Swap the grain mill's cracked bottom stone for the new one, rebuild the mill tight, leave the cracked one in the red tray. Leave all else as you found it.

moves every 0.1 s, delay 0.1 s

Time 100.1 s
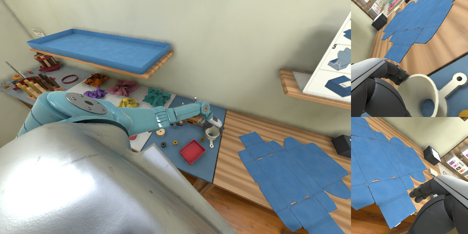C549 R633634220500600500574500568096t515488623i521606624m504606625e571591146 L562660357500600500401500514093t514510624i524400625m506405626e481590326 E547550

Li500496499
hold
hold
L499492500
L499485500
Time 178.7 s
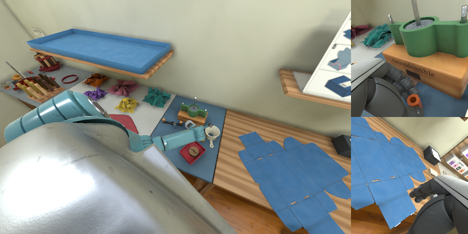C549 R633634220500600500574500568096t515488623i521606624m504606625e571591146 L532666366534591525559500420016t515471624i524440626m506439626e467607302 E547550

Lt500497499i500501499m500501499
Lt501492498i499502499m500503498
Lt501490498m500504499
Lt501493498m500503499
Li500504499m500504499
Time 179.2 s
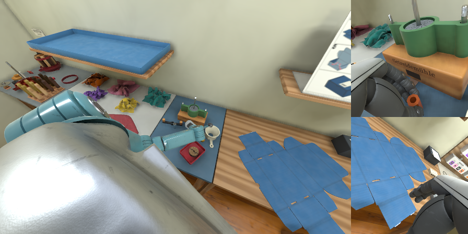C549 R633634220500600500574500568096t515488623i521606624m504606625e571591146 L532666366534591525559500420015t515469624i524440626m506439625e467607302 E547550

Lt500493498
hold
Lm500504498
hold
hold
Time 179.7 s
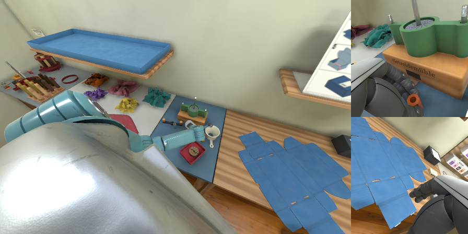C549 R633634220500600500574500568096t515488623i521606624m504606625e571591146 L532666366534591525559500420014t515470624i524441626m506439625e467607302 E547550

L500501500t501492498
L500501500500499500500
Li499504498
Lt500491498
hold
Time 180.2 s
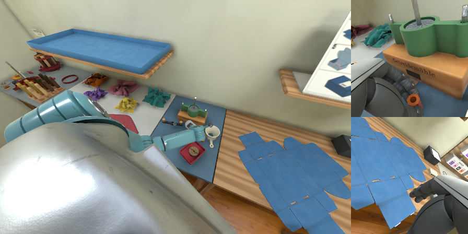C549 R633634220500600500574500568096t515488623i521606624m504606625e571591146 L532666366534591525560500420014t515470624i524441625m506439625e467607302 E547550

hold
L500491500m500505499
L501479501500501500500m500505498
L500465502500506500500t501490498e484498509
L500455504500512500500e477495514
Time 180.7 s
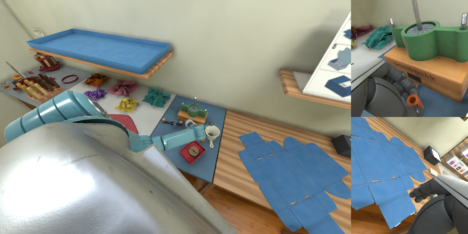C549 R633634220500600500574500568096t515488623i521606624m504606625e571591146 L533660366534591525559500419014t515470624i524441625m507439625e464607304 E547550

L499449507500515500500t501490497e476493518
L500448511500516500500e479490522
L500448516500517500500e482486527
L500449521500517500500
L500451525500517500500
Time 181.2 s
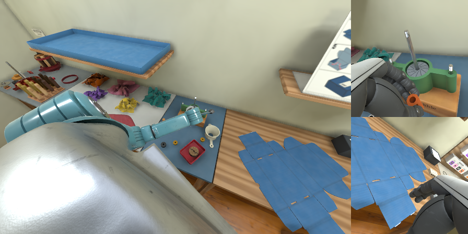C549 R633634220500600500574500568096t515488623i521606624m504606625e571591146 L532634371539591515534500406014t515469624i524441625m507439625e454601316 E547550

L501452529500517500500
L501455533500517500500
L501458535500517500500
L500466534499515499500
L500477531499512499500
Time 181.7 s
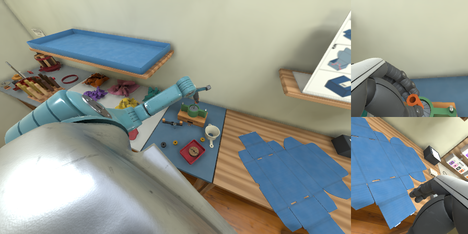C549 R633634220500600500574500568096t515488623i521606624m504606625e571591146 L533610387542591502504500400014t515469624i524441625m507439625e451589331 E547550

L500495521500508500500e499487512
L500508511
L500510503
hold
hold
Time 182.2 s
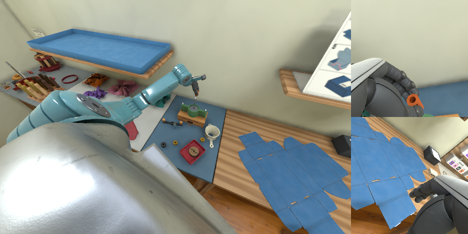C549 R633634220500600500574500568096t515488623i521606624m504606625e571591146 L533609394542591497494500400014t515469624i524441625m507439625e451586334 E547550

hold
L501503500501500505500
L501505500501500510500
L501505500501500508500
L500504500
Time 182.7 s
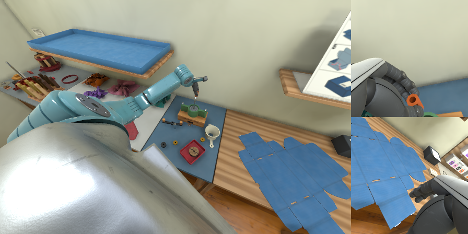C549 R633634220500600500574500568096t515488623i521606624m504606625e571591146 L533611395534594499495500400014t515469624i524441625m507439625e454585335 E547550

L500505500
L500506500
L500504500
hold
hold
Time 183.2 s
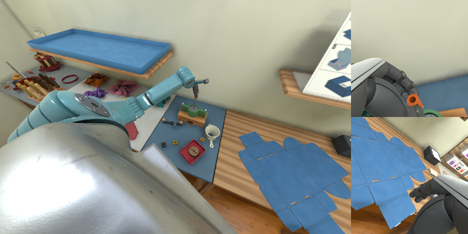C549 R633634220500600500574500568096t515488623i521606624m504606625e571591146 L533613394533594499494501400014t515469624i524441625m507439625e454586334 E547550

L500509500
L500518500
L500528500
L500532500
L500535500
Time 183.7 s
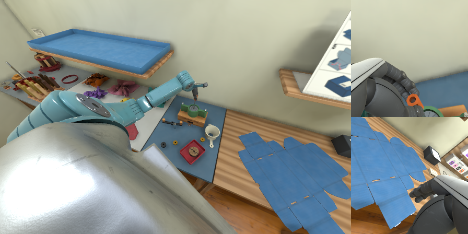C549 R633634220500600500574500568096t515488623i521606624m504606625e571591146 L533622395533594499494501400014t515469624i524441625m507439625e454589332 E547550

L500535500
L500529500
L500523500
L500516500
L500511500
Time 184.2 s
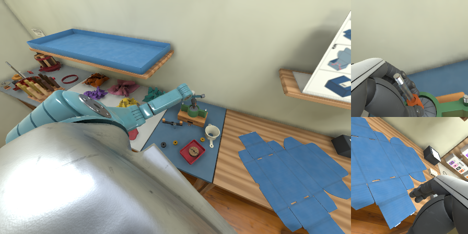C549 R633634220500600500574500568096t515488623i521606624m504606625e571591146 L533637395533594499494501400014t515469624i524441625m507439625e456592328 E547550

L500505500
hold
hold
L500501500500501501500t500495499i499502500m500503499
Lt499500500i500501500m500501500
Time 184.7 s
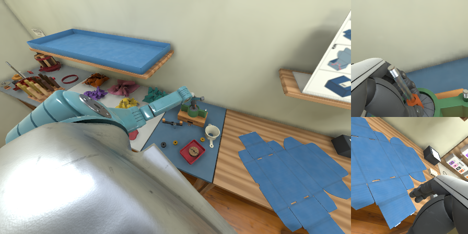C549 R633634220500600500574500568096t515488623i521606624m504606625e571591146 L533639395533594499494501400014t516469624i524441625m507439625e456593328 E547550

L500501500500500500500t500501500i500499500m500499500
Lt500501500i500498500m500498500
Lt500502500i500497500m500497500
L500499500t500499500i500501500m500501500
L500491500500502501500t500504500i500494500m500495500
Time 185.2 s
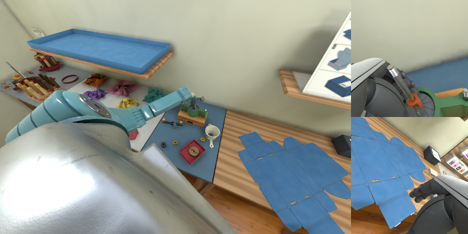C549 R633634220500600500574500568096t515488623i521606624m504606625e571591146 L533639395533595499494501400019t515472624i524438625m507437625e456593328 E547550

L500483499501505501500t500510500i500488500m500489500
L502479498502511501500t500516500i500483500m500483500e490489511
L504479495502515502500t500518500i500482500m500482500
L508481492503517503500t500518500i500482500m500482500
L511486487503518503500t500518500i500482500m500483500
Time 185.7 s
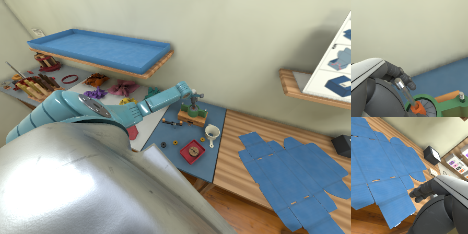C549 R633634220500600500574500568096t515488623i521606624m504606625e571591146 L534630393530595496477503403056t515489625i524418625m507417625e452588332 E547550

L513491484503518502500t500518499i500482500m500483500
L514496482502518502500t500514499i499489500m500485500
L514500482502518503500i499492498
L514503482503518503500
L514505483503518502500i500497499
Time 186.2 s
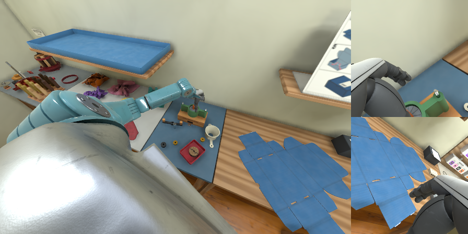C549 R633634220500600500574500568096t515488623i521606624m504606625e571591146 L541627384523597493447506416096t515511623i523397625m507395626e451586334 E547550

L514506483503517502500t500501500
L514507483503517502500
L514508482503518503500
L513508483503518503500
L513509483503517502500
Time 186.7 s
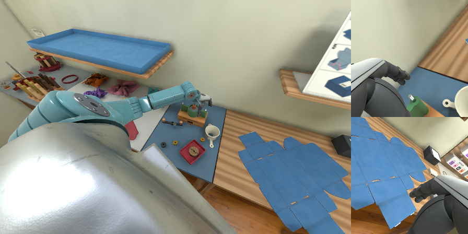C549 R633634220500600500574500568096t515488623i521606624m504606625e571591146 L548631375515599493422507437096t515512623i524394624m507394626e455585335 E547550

L513510484502517502500
L513511483502518503500
L513511484503518503500
L513512484503518503500
L512512485503517502500
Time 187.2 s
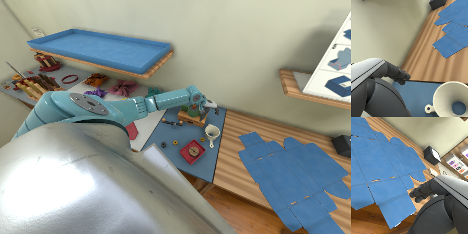C549 R633634220500600500574500568096t515488623i521606624m504606625e571591146 L554636366508599494406506466096t515512623i524394624m507394626e461585336 E547550

L512513484503517502500
L511515485503518503500
L510516486503518503500
L509517489503518502500
L507519491503517502500
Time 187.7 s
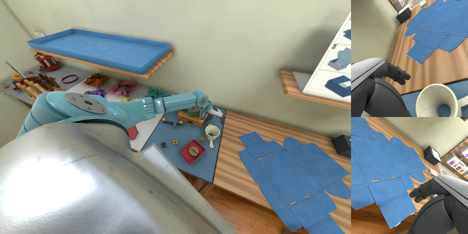C549 R633634220500600500574500568096t515488623i521606624m504606625e571591146 L560644358502600498400502498096t515512623i524394624m507394626e470585335 E547550

L505519494502512502500
L502518496501507502500
L500511499
hold
hold
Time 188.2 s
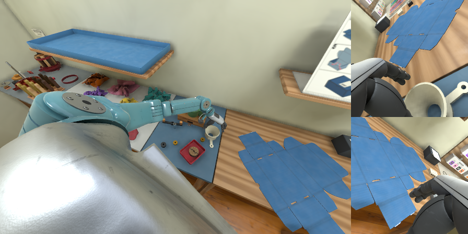C549 R633634220500600500574500568096t515488623i521606624m504606625e571591146 L561652356499600500401499513096t515512623i524394624m507394626e476586333 E547550

hold
L501508500
L501517500
L501520500500500499500
L500518500t500497501i500503501m499502500
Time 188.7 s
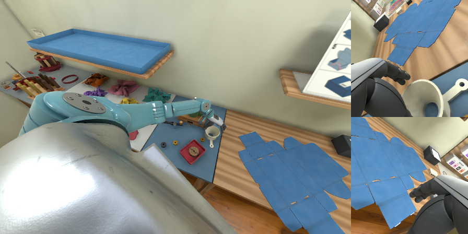C549 R633634220500600500574500568096t515488623i521606624m504606625e571591146 L562657356500600500401500513096t515512623i524394624m507394626e478587331 E547550

L500511500500501500500t500495501i500505501m499505499
L500504500m500504500
Lt500498500i500505500m500505500
Li500505500m500505500
Li500505500m500505500
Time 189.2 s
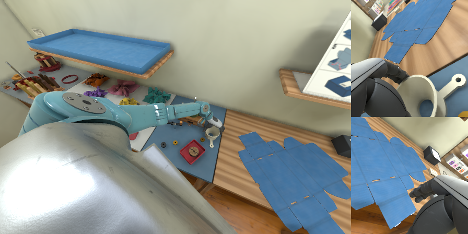C549 R633634220500600500574500568096t515488623i521606624m504606625e571591146 L562660356500600500401500514091t515508624i523402625m506401625e480587330 E547550

Li500499500m500505500
Lm500505500
Lm500505500
Lm500505500
Lt500494501i500502500m500501500
Lt500487502i500505501m500503500
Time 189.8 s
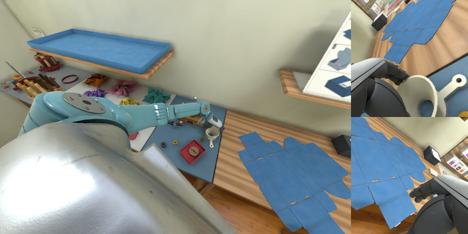C549 R633634220500600500574500568096t515488623i521606624m504606625e571591146 L562660356500600500401500514087t516507624i523403625m506407625e480587330 E547550

Lt500481503i500508502m500506500
Lt500482502i500508501m500509499
Li499509501m500510499
hold
L500497500
L500491500501499500500
L500481500501497500500
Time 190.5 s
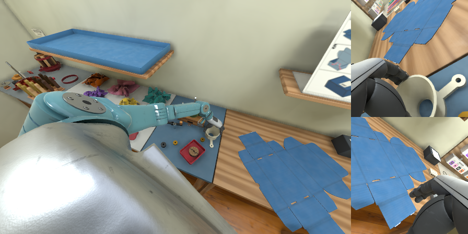C549 R633634220500600500574500568096t515488623i521606624m504606625e571591146 L561659356500600500401500514083t515504625i524404626m506407625e479587330 E547550

L500470500500495500500
L499461501500490499500
L499456502500485499500e477490514
L498454503499482500500
L497454504499481500500
